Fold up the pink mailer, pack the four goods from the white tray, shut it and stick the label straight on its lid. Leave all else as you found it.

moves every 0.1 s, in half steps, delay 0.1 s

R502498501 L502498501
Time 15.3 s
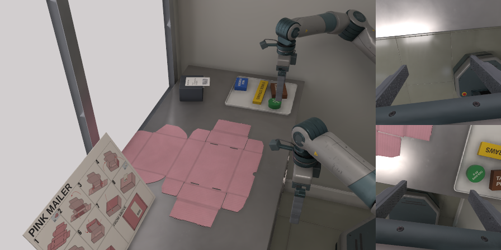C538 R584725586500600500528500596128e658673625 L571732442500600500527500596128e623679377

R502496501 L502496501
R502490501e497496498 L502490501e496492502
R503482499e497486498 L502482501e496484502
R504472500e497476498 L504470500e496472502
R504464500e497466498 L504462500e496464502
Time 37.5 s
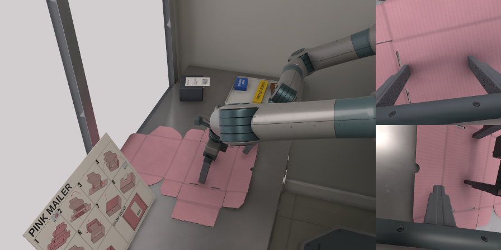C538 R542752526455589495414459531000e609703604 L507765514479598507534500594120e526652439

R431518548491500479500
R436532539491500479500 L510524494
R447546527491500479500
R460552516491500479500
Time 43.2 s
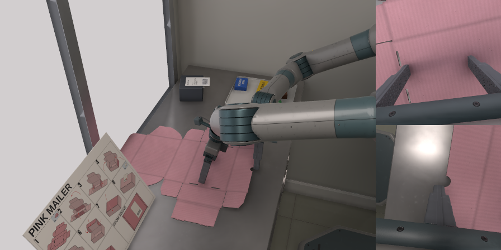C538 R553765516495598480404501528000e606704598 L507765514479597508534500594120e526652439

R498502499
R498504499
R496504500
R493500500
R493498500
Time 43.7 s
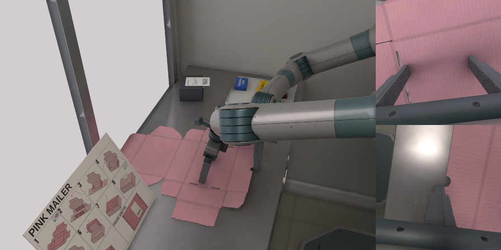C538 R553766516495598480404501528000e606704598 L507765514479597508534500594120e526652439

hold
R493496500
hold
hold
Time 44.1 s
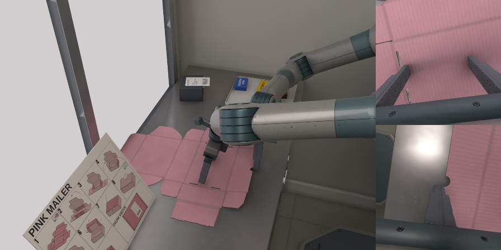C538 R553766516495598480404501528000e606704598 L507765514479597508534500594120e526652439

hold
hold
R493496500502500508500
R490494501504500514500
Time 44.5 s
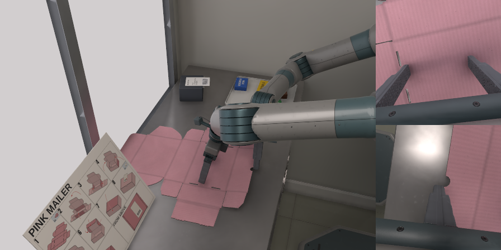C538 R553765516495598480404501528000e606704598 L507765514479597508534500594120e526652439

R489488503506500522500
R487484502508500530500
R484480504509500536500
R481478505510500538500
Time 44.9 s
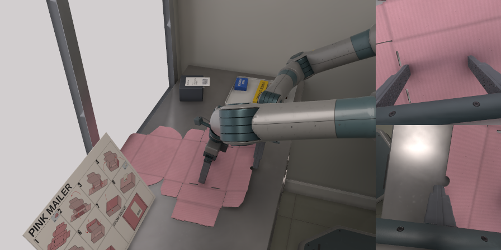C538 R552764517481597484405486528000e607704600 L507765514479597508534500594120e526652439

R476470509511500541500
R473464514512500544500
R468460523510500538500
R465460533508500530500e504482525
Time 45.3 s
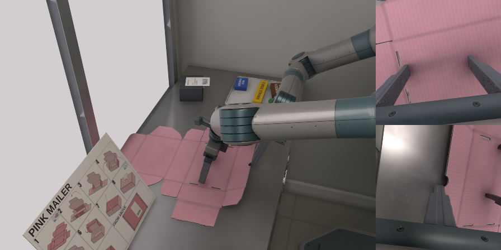C538 R550759517463592489410466526000e609705601 L507765514479597508534500594120e526652439

R461460542506500517500e500470532
R458464552
R448470558502500501500
R437476561499502495500
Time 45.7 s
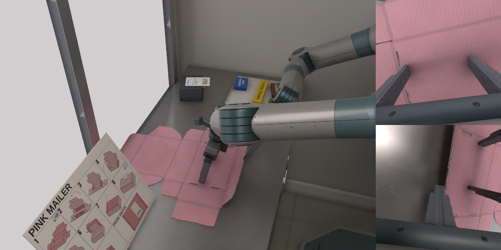C538 R544753523454588491413457525000e610702605 L507765514479597508534500594120e526652439

R428490560498502487500
R422502559497502482500
R424518551494500478500
R429532542494502478500
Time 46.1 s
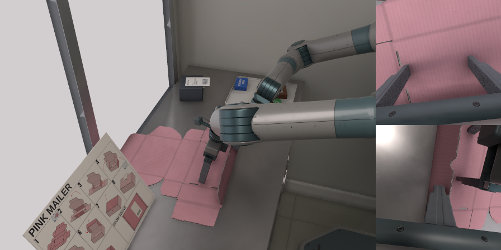C538 R532753533462592489409466525000e607694608 L507765514479597508534500594120e526652439

R440546532494502478500
R455552522494502478500
R468546516497502482500
R472546516498502487500
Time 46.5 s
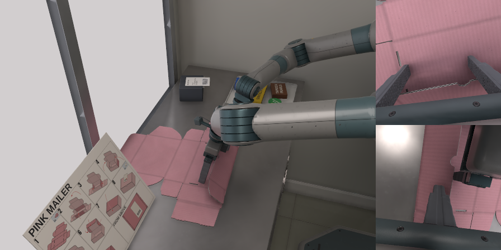C538 R526757535474595485406479526000e603693606 L507765514478597508534500594120e526652439

R475548515
R479548516
R480546514
R482548515
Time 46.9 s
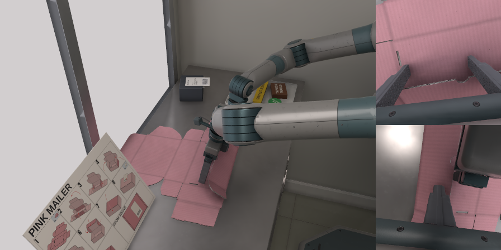C538 R525758535479596484405484527000e601692603 L507765514479597507533500594120e527653439

L512524495499504497500
R486540513
R498510511
R516478509
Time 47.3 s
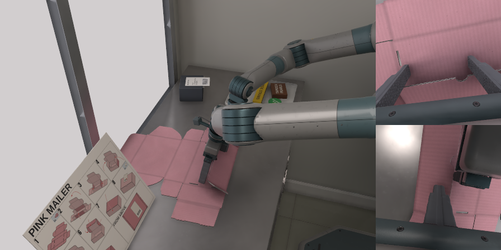C538 R525759535479596484405483527000e601693603 L507765514480598507532500595120e527653440

R544454512501500498500
R576438516499500495500 L511524493
R604450524496500491500
R620476537497500489500e562488568
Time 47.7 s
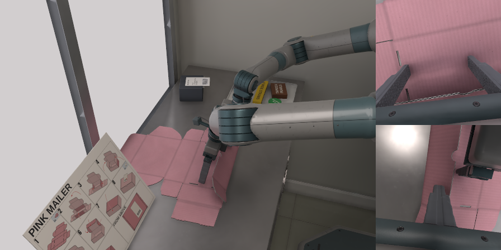C538 R531753537480597484405485527000e603691608 L507765514480598507532500595120e526652439

R620508556498500487500
R614530571498500487500
R596546577498500487500
R576548572497500489500
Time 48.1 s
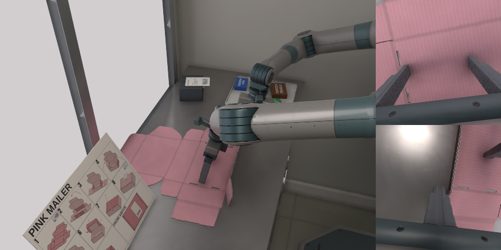C538 R552755548486598483404492528000e619690622 L507765514479597507532500595120e526652439

R547536550
hold
hold
hold
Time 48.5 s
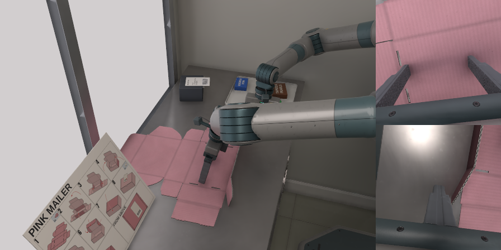C538 R558759554489598481404495528000e626691626 L507765514479597507532500595120e526652439

hold
hold
R501500498
R499502497
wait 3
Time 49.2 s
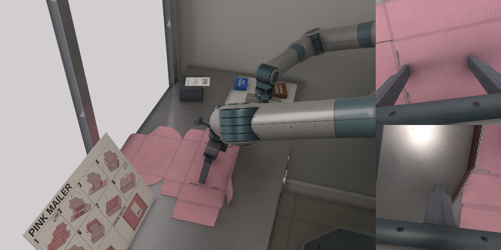C538 R558759554489598482404495528000e626691626 L507765514479597507532500595120e526652439

R484510512 L513526494
R465518524499500497514 L513528494
R449520533
R438512527499500497540 L513530494
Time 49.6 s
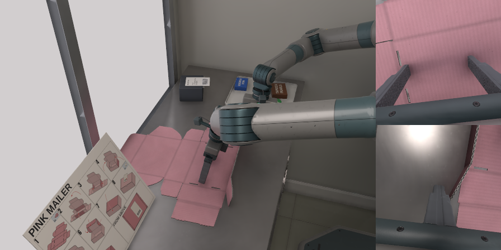C538 R555761557490598481404496528000e625691625 L507765514479597507532500595120e526652439

R435506504500500500540 L513532494
R434508478501500498540
R435512448501500498540 L513534494
R438512424501498498540
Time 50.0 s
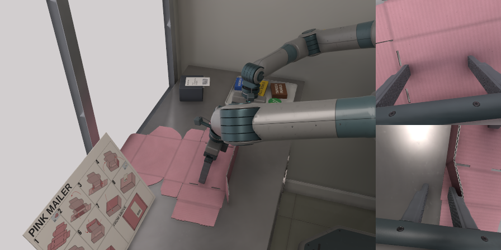C538 R545761558490598481404496528054e620690623 L507765514478597507532500595120e526652439

R439502418500498500528
R447496420500500500488
R468496428
R489496436500500500461
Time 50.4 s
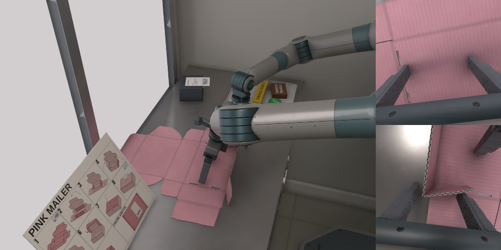C538 R535762544492598481404497527068e606693609 L507765514479597507532500595120e526652439

R509498449
R519498463499500502490
R518498478500500500477
R512500488500500500500
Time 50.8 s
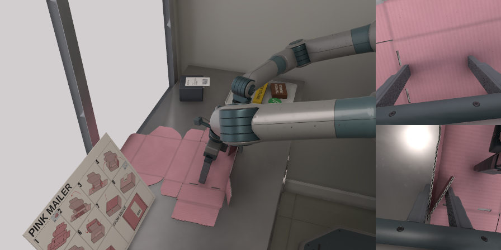C538 R536762537491598481404496527018e605694607 L507765514479597507532500595120e526652439

R505500496
R501498498500500500492
R494484503e491484504
R488466505498498499505
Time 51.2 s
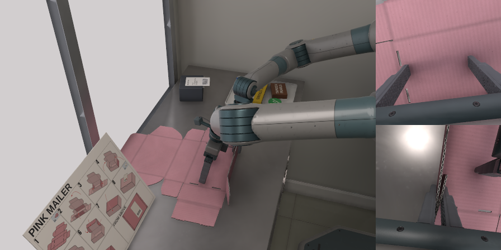C538 R536762537490598481404496528009e605694607 L507765514479598507533500594120e526652439

R481436510
R476412514500498500517
R479398520
R482398527501504498509
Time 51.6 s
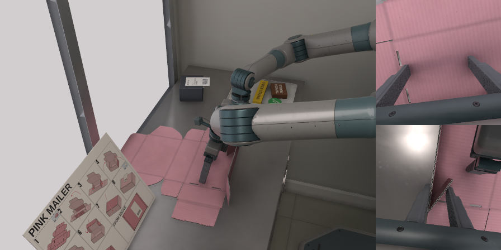C538 R534750538491598481404496527032e602687609 L507765514479598507533500594120e526652439

R472420544501526498500
R460454557500550496479
R448482565500570496500
R444494569502578497476
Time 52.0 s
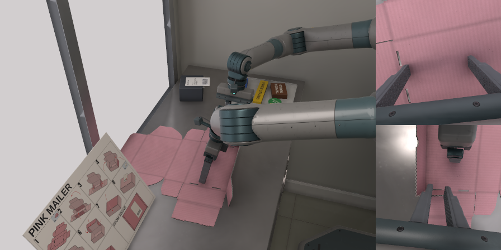C538 R528740547488598483412498547020e601682611 L507765514479598507533500594120e526652439

R443496571502582497500
R443496571502582497500
R444498569501580498500
R445504567501578498500
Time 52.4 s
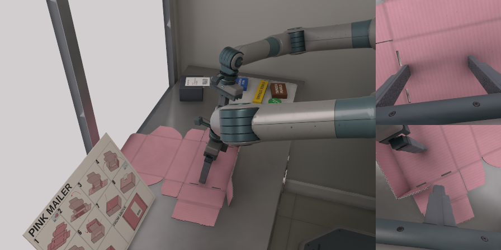C538 R520740557485598489438499578000e600682611 L507765514479598507533500594120e526652439

R446514566501576498500
R445526567500576500500
R441548570501578503500e484514472
R439572573501580503500e483520465
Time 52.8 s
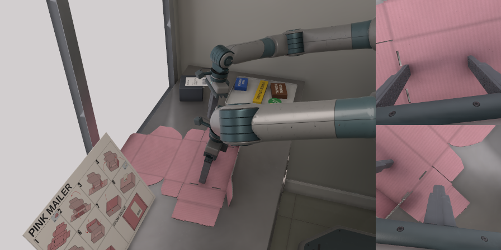C538 R510743569483598497482499598000e598683607 L507765514479598507533500594120e526652439

R436592574500578504500
R440600567499572506500
R457576549501552505500
hold
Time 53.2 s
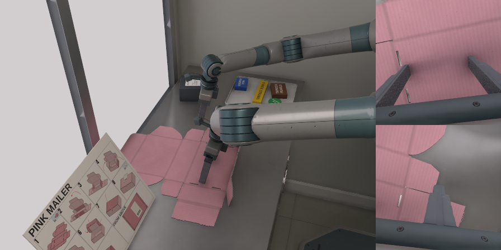C538 R501756580481598503520500598000e595686602 L507765514479598507533500594120e526652439

hold
R499504502501502503500
hold
hold
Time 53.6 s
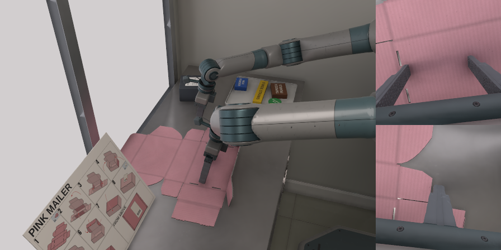C538 R499760582480598506528500596000e595688599 L507765514479598507533500594120e526652439

hold
hold
R502520501
R504540500
R504544500
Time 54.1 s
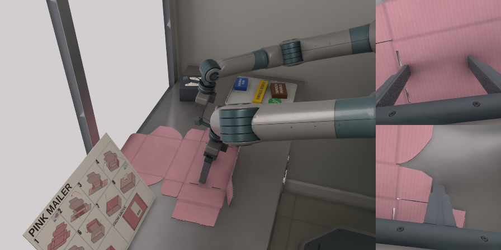C538 R499761582480598506527500596000e595688599 L507765514479598507533500594120e526652439

R501534498
R496518491
R495508481
R494504478
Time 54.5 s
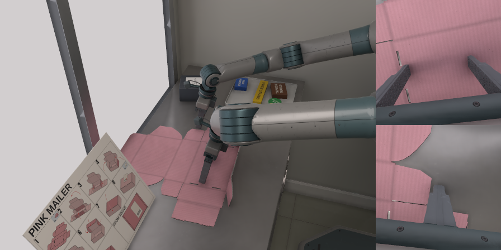C538 R500766582480598506528500596000e595691597 L507765514479597507533500594120e526652439

R493504475
R495502481
R496500486
hold
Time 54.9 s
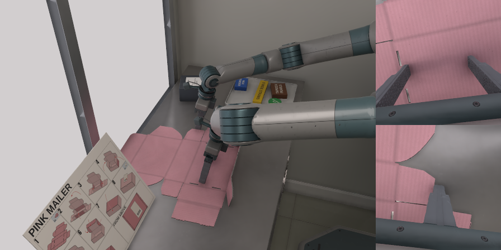C538 R499766580480598507528499596000e594691596 L507765514479598507533500594120e526652439

R497498489497500501500
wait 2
R496496486492500502500
R496494486486500504500
R496488484477500508500
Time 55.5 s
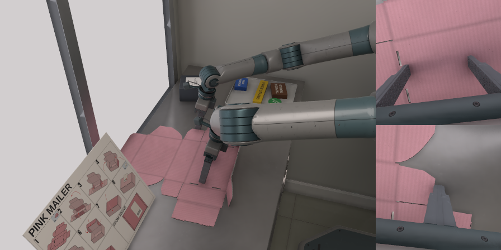C538 R499765580480598505528501596000e595691596 L507765514479598507533500594120e526652439

R495484481470498508500
R494478478464498509500
R493476475461498512500
R492470470455500513500
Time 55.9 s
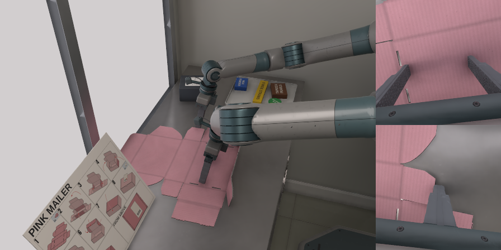C538 R499763579475596489528518594000e599692601 L507765514479598507533500594120e526652439

R489466463455500513500e526512520
R488462456461500512500
R485462450469498510500
R482468439
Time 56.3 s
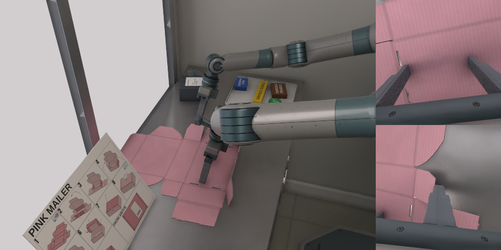C538 R498757577470591471526537589000e602693604 L507765514479598507533500594120e526652438

R481472438
R480474431
R478482422500500500500
R478496418503500499500
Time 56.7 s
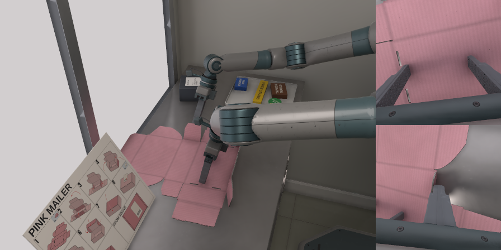C538 R495753566468588465525543587000e601694602 L507765514479598507533500594120e526652439

R479510421
R479526428
R482540436
R485552450
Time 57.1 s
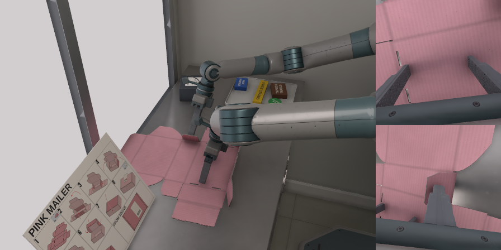C538 R491756552469589466525542587000e595695593 L507765514479598507533500594120e526652439

R490558462
R493544475
R499518490
R505468507e499484518
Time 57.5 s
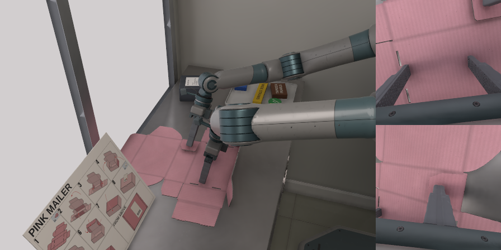C538 R490763548469589466525542587000e594698588 L507765514479598507533500594120e526652439

R511424520
R519386527505500499500
R529378522509500496540 L507528495
R541406494515500495540 L498506496499500497500
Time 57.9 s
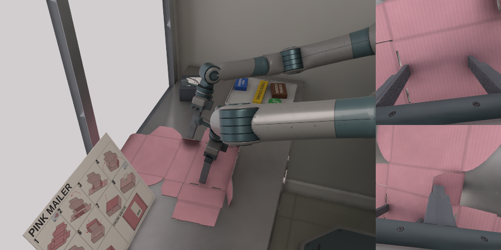C538 R492751550469589468525541588000e595694593 L507765514479598507533500594120e526652439

R550444466516500493540 L483480497499496497500
R559478446517500494520 L469452501498492499500e498472503
R560494440519500495531 L457428498500490500460e498454496
R562516441525500493500 L451432474502492501460
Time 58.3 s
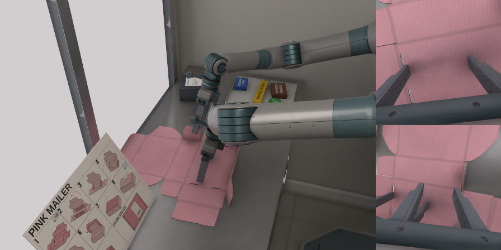C538 R499742546472593476526532591074e595691597 L504762514480598506531500595120e526651438

R560538449531500490500 L441452442502496501460
R555564453538500487500 L431474416503498499460
R548582461539500488500 L424484405503500499460
R538594471534500490500e479524444 L424486400503500499460e504496421
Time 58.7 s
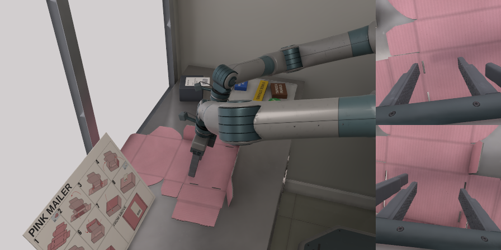C538 R508748537476597493528514595086e594692593 L494754505480598506528499596080e526645431

R528596484523500492500e489528455 L426486401503500499460e506496427
R515578495 L429488408503500499460e507502437
R508552498 L429498415502500501460e506512450
R503532502e503514488 L428526428497500501464e504532481
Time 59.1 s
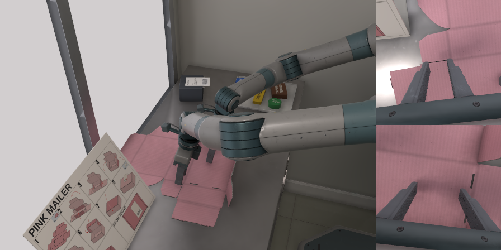C538 R512764534481598506528500596086e591697585 L480752488481598509528497596007e527644416

R504524500 L430550441494500503500e500544512
R502522501 L451546465e500540521
R502530501 L473530482
R502536501
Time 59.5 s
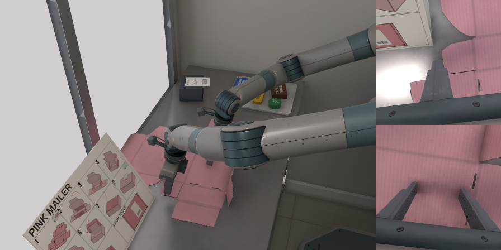C538 R512765534480598506528500596086e592697584 L471759480480598506528500596000e527650416

R502540501 L497504501
hold
hold
hold
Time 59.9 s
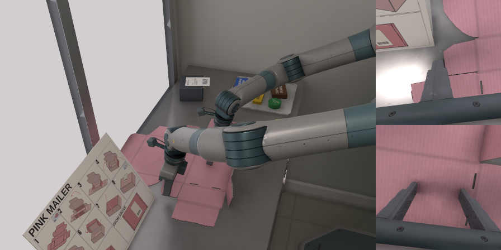C538 R512765534480598506528500596086e592697583 L471759480480598506528500596000e527650417

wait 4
L497502501
hold
hold
hold
L497522501
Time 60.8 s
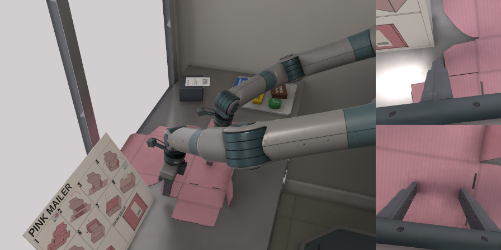C538 R512765534481598506528500596086e591697583 L470759480480598506528500596000e527651417

L497540498
L497546498
L498536499
L501518510500498500500
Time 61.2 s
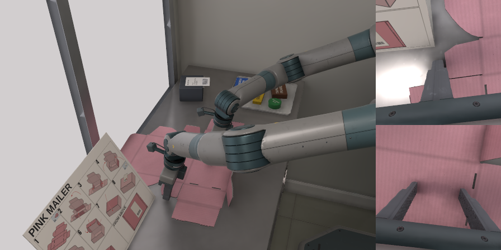C538 R512765534481598506528500596086e591697583 L470765480480598506528500596000e527654418

L506508517
L506502522
L505500519
hold
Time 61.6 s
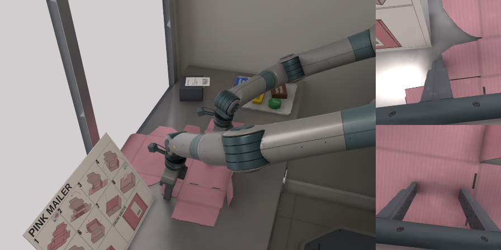C538 R512765534481598506528500596086e591697583 L471766481480598505527501596000e527655420

L502496513
hold
hold
hold
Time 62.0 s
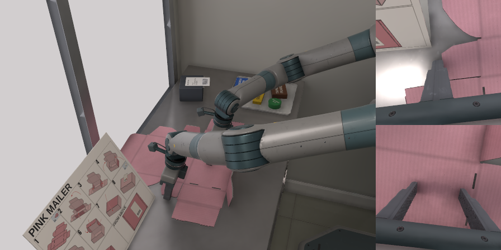C538 R512765534481598506528500596086e591697583 L471766481479598504527501596000e527655420

hold
L502498513508502498500
L504494514515502495500
L503490515523502492500
L504484516530500492500
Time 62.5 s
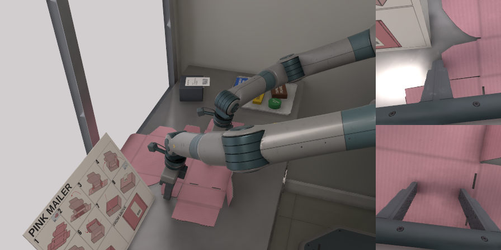C538 R512765534481598506528500596086e591697583 L471765481480598506527499596000e527655419

L505482519536500491500
L507476525539500488500e516518440
L508472530545500487500e515524442
L509466536546502488500
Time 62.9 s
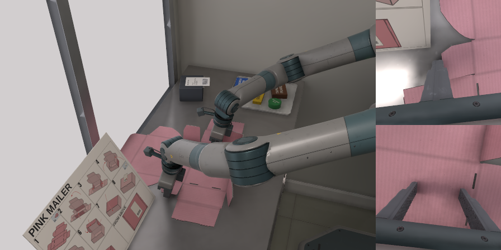C538 R512765534481598506528500596086e592697583 L471762482486596525526479594000e530658408

L511462541541502489500
L512464546530502492500
L516468560519500495500
L517470563
